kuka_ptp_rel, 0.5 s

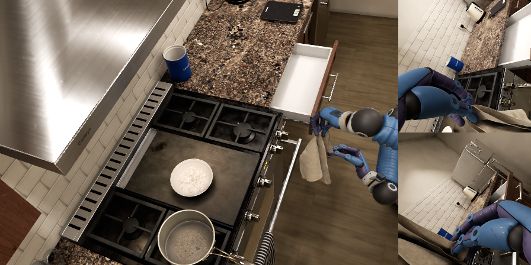R joints 48 -6 -41 71 96 115 -19, 852 -62 1046, 76 -62 20, -63 -77 0, 0, tips 13 38 143, 23 45 142, 6 48 143, -11 42 138. L joints 100 19 -81 67 114 -58 -43, 896 -74 1197, 21 -18 -96, -8 98 -20, 0, tips 14 -37 144, 22 -50 143, 6 -52 143, -10 -44 138. Torso joints 367. Camera 1418 565 2310, -9 -61 -79, -92 36 -17

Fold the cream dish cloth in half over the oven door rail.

R: PTP_REL {A1 -0.10, A2 3.52, A3 -3.48, A4 4.89, A5 0.38, A6 -0.26, A7 -10.49}
L: PTP_REL {A1 0.02, A2 -0.01, A3 -0.02, A4 0.03, A5 -0.03, A6 0.02, A7 0.05}
